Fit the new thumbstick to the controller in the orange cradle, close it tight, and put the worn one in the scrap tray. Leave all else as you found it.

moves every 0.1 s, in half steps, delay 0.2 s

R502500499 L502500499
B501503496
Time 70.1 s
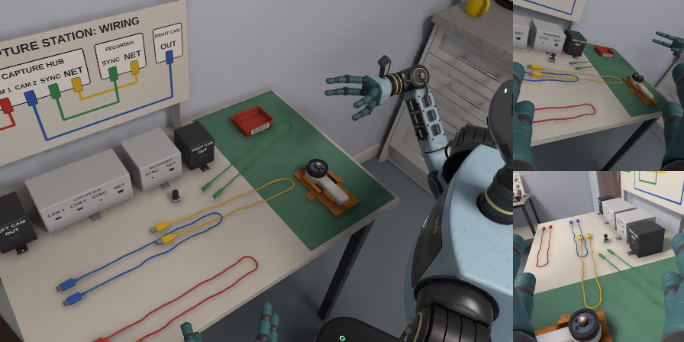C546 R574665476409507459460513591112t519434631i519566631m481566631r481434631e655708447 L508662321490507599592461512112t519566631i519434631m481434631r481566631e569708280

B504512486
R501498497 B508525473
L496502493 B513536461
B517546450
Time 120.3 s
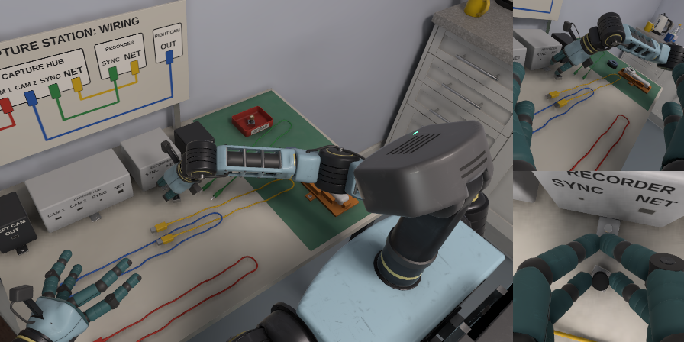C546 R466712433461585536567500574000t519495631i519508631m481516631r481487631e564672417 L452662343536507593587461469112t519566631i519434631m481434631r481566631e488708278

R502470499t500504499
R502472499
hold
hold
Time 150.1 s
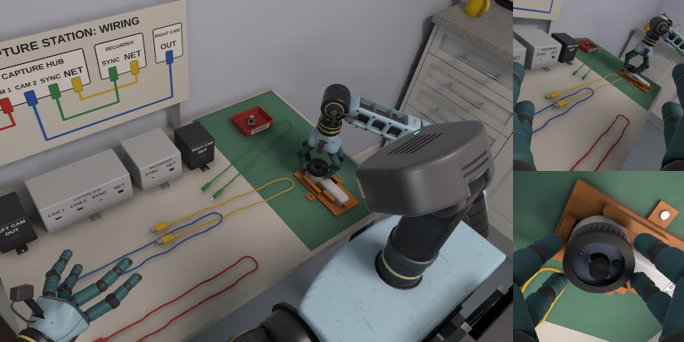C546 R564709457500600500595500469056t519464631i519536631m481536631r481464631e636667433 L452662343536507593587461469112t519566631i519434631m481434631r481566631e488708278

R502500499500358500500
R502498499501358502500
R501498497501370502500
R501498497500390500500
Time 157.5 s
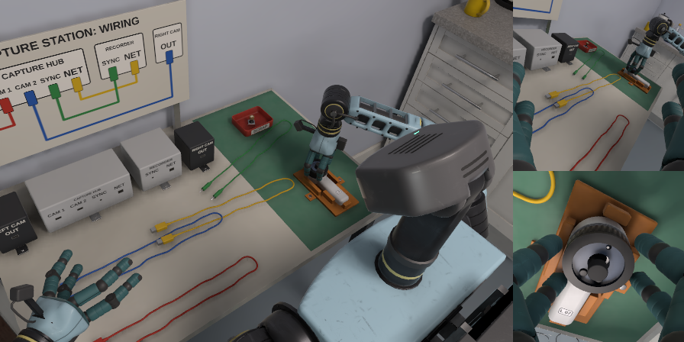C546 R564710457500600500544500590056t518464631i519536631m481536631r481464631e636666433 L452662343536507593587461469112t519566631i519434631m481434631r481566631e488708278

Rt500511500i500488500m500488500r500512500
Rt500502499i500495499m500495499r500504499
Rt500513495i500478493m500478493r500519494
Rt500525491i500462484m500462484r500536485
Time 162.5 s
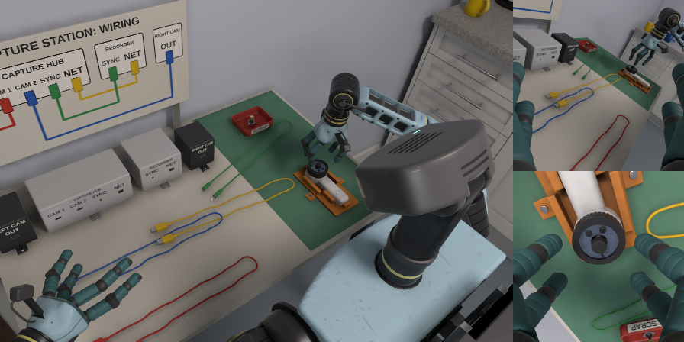C546 R565697456496600508405499469056t519464631i519536631m481536631r481464631e637666433 L452662343536507593587461469112t519566631i519434631m481434631r481566631e488708278

R520448472542486515500
R518454473538486513500
R516462477531490510500
R511474483522492507500
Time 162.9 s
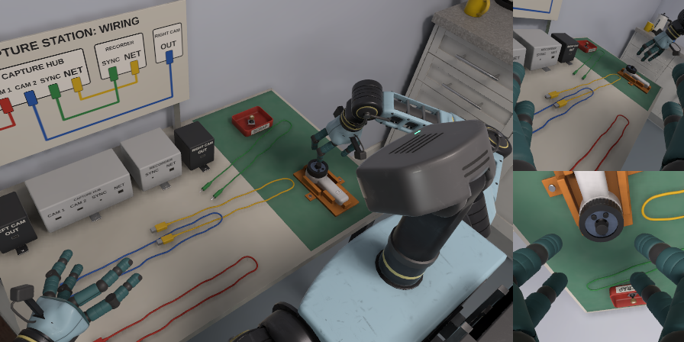C546 R568689453487595528408498462056t519464631i519536631m481536631r481464631e647659429 L452662343536507593587461469112t519566631i519434631m481434631r481566631e488708278

hold
hold
R502496499
hold
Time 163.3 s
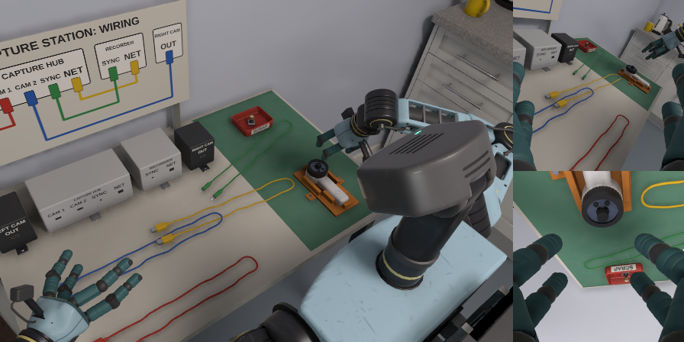C546 R569684450480589541410500457056t519464631i519536631m481536631r481464631e654653424 L452662343536507593587461469112t519566631i519434631m481434631r481566631e488708278

hold
hold
hold
R502500499
hold
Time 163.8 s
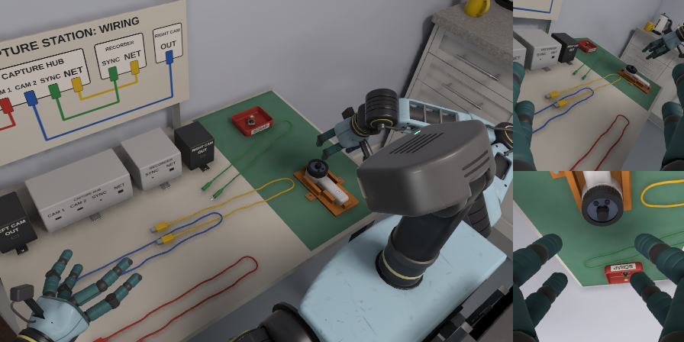C546 R569683450480589541410500457056t519464631i519536631m481536631r481464631e654653424 L452662343536507593587461469112t519566631i519434631m481434631r481566631e488708278

hold
hold
hold
hold
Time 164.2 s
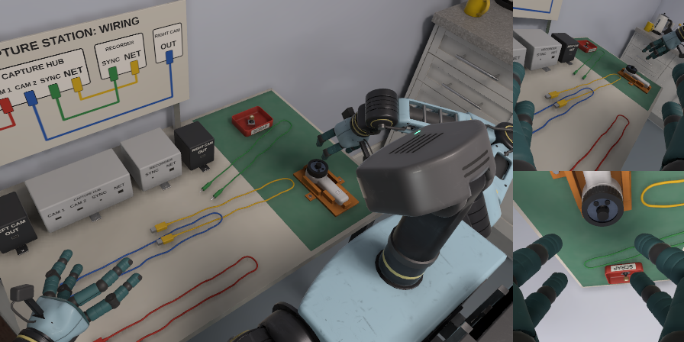C546 R569683450480589541410500457056t519464631i519536631m481536631r481464631e654653424 L452662343536507593587461469112t519566631i519434631m481434631r481566631e488708278

hold
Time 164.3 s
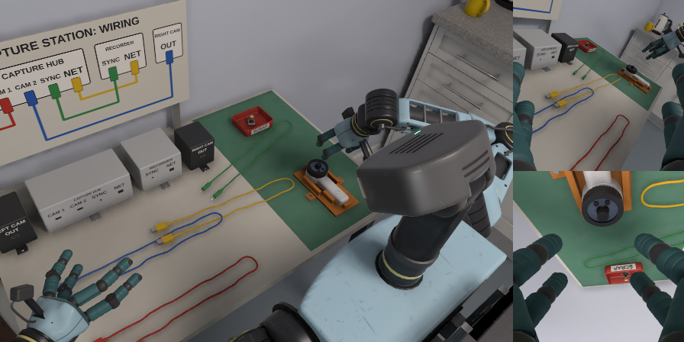C546 R569683450480589541410500457056t519464631i519536631m481536631r481464631e654653424 L452662343536507593587461469112t519566631i519434631m481434631r481566631e488708278

hold
hold
hold
hold
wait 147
done
